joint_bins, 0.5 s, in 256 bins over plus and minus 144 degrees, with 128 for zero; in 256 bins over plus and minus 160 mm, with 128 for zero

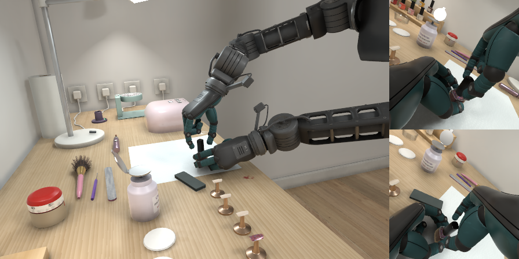R joints 59 53 -69 98 39 -68 62, 621 -287 807, 0 -1 -100, 97 -22 0, 23, tips 15 20 124, 15 73 126, 6 43 73, -10 40 65. L joints 49 -12 -75 46 -15 -21 139, 618 -283 763, 18 -87 -45, -98 -20 0, 22, tips 16 -29 124, 23 -66 125, 6 -65 125, -10 -43 55. Torso joints 334. Base. Camera 1034 249 1067, -56 -76 -31, -79 61 -5

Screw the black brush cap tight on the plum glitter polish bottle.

130 131 129 129 136 132 114 57 128 129 128 128 128 128 128 128 128 128 128 128 128 128 128 128 128 128 128 18 128 128 128 128 128 128 128 128 128 128 128 128 128 128 128 128
